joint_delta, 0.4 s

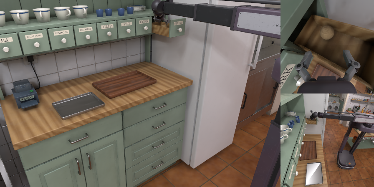R joints 79 203 228 -44 -59 75, 122 -1014 404, -49 -61 -62, -67 72 -17, 70. Torso joints 936. Camera 870 401 672, -34 -82 -46, -92 38 -1

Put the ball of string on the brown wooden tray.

R514509509538490505500
